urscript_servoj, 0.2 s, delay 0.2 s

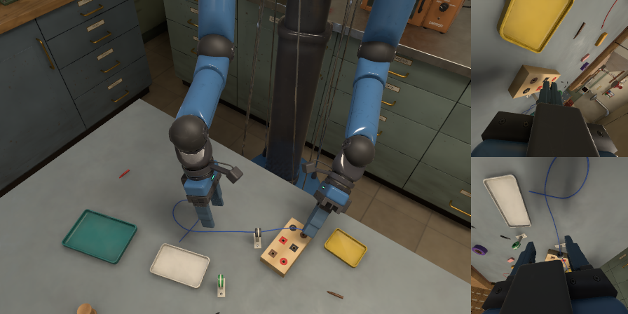R joints -9 15 84 12 -87 97, 564 -95 107, 18 24 -95, -98 -1 -19, 60. L joints -2 -10 92 29 -36 78, 525 139 64, 72 -31 -62, 68 18 71, 3. Torso joints 830. Base. Camera 965 81 826, -62 -18 -77, -28 96 0
servoj([-0.1527, 0.2630, 1.4748, 0.2078, -1.5169, 1.7014]) # right
rq_move(92) # right
servoj([-0.0304, -0.1729, 1.6135, 0.4996, -0.6362, 1.3630]) # left
rq_move(247) # left
set_torso([0.830])
set_base([0.000, 0.000, 0.0000])

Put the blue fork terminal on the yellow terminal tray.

servoj([0.0400, 0.0866, 1.6945, 0.3209, -1.3857, 1.9376]) # right
servoj([0.2146, -0.1230, 1.6553, 0.5017, -0.9730, 1.2270]) # left
rq_move(255) # left
set_base([0.000, 0.000, 0.0003])
